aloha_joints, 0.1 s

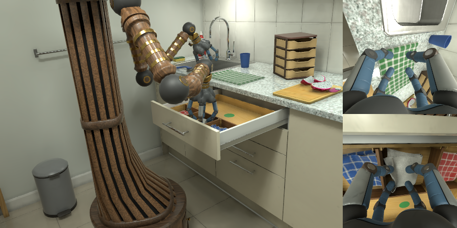R joints 71 49 -123 125 45 -88 -5, 398 -131 827, -6 13 -99, 34 93 10, 52, tips 0 -36 179, 35 0 179, 0 35 179, -35 0 179. L joints 27 1 -12 134 -5 -100 -128, 589 406 1013, 52 24 -82, 23 89 40, 55, tips 0 37 179, 37 0 179, 0 -38 179, -38 0 179. Torso joints 455. Base. Camera 108 -1552 1413, 9 93 -35, 99 -12 -8
[0.475, 0.019, -0.209, 2.332, -0.090, -1.747, -2.232, 0.28, 0.000, 0.037, 0.179, 0.037, 0.000, 0.179, 0.000, -0.038, 0.179, -0.038, 0.000, 0.179, 1.237, 0.847, -2.140, 2.182, 0.794, -1.530, -0.080, 0.27, 0.000, -0.036, 0.179, 0.035, 0.000, 0.179, 0.000, 0.035, 0.179, -0.035, 0.000, 0.179, 0.455, 0.000, 0.000, 0.000]

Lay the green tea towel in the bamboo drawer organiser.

[0.475, 0.019, -0.209, 2.332, -0.090, -1.747, -2.232, 0.28, 0.000, 0.037, 0.179, 0.038, 0.000, 0.179, 0.000, -0.038, 0.179, -0.038, 0.000, 0.179, 1.237, 0.847, -2.140, 2.182, 0.793, -1.530, -0.080, 0.29, 0.000, -0.038, 0.179, 0.038, 0.000, 0.179, 0.000, 0.038, 0.179, -0.038, 0.000, 0.179, 0.455, 0.000, 0.000, 0.000]
